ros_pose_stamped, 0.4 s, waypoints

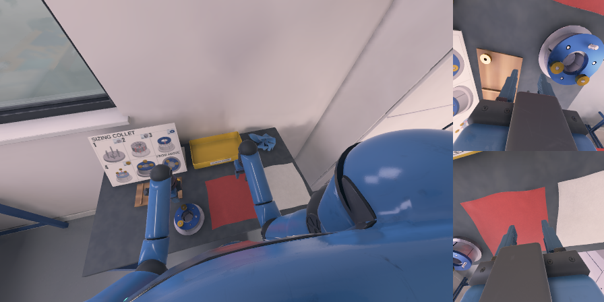R 430 -259 117, 0 1 -100, -15 -99 -1, 54. L 459 87 101, 0 0 -100, -99 17 0, 44. Base. Camera 98 -28 876, 54 -22 -81, -38 -92 0
right_pose: {position: {x: 0.4301, y: -0.2594, z: 0.1169}, orientation: {x: -0.997, y: 0.076, z: -0.002, w: 0.003}}
right_gripper: {position: 0.0538}
left_pose: {position: {x: 0.4590, y: 0.0871, z: 0.1013}, orientation: {x: 0.645, y: -0.764, z: 0.000, w: 0.003}}
left_gripper: {position: 0.0439}
base: {forward: 0.0000, left: 0.0000, turn_left: 0.000}

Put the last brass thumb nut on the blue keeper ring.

left_pose: {position: {x: 0.5420, y: 0.0779, z: 0.0921}, orientation: {x: 0.811, y: -0.585, z: 0.001, w: 0.000}}
base: {forward: 0.0000, left: 0.0001, turn_left: 0.000}
